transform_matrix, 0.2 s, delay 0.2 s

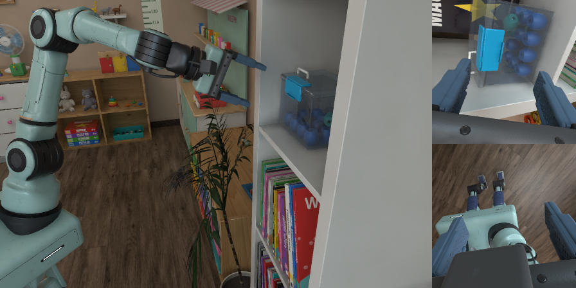R 286 -174 166, 0 0 -100, 0 -100 0, 94. L 470 441 148, 64 65 -41, -29 -29 -91, 75. Camera 784 -187 359, -49 74 -45, 84 54 -3
right matrix: 1.000 -0.001 0.004 0.286 -0.001 -1.000 -0.001 -0.174 0.004 0.001 -1.000 0.166; gripper: 0.094
left matrix: 0.714 -0.287 0.639 0.470 -0.700 -0.289 0.653 0.441 -0.003 -0.913 -0.407 0.148; gripper: 0.075

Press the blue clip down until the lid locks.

done
